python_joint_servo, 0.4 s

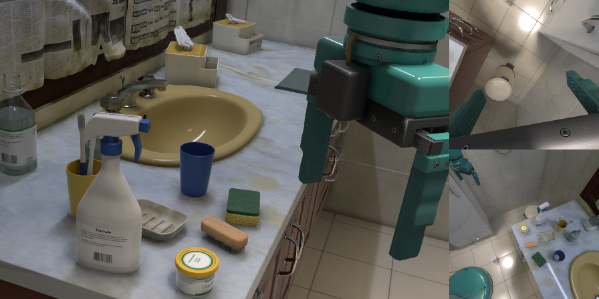R joints 22 37 -19 3 14 -40 21, 757 -88 367, 0 0 -100, 0 100 0, 110. Torso joints 715. Camera 1041 209 573, -44 -80 -40, -89 43 10
arm.servo_j([0.381, 0.642, -0.327, 0.057, 0.244, -0.690, 0.361])
arm.gripper.move(0.110)
torso.move(0.715)

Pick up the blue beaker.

arm.servo_j([0.434, 0.625, -0.337, 0.078, 0.262, -0.698, 0.388])
